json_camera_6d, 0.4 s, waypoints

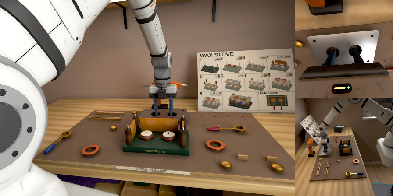R 70 64 760, 6 95 30, 98 0 -20, 52. Base. Camera 329, -6 -95 -30
{"arm": {"position": [0.070, 0.064, 0.760], "rotation": [0.190, -0.303, 0.934, 0.980, 0.003, -0.198], "gripper": 0.052}, "base": [0.000, 0.000, 0.000]}

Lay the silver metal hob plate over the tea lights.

{"arm": {"position": [0.070, 0.070, 0.762], "rotation": [0.189, -0.311, 0.932, 0.980, 0.006, -0.197], "gripper": 0.005}, "base": [0.000, 0.000, 0.000]}
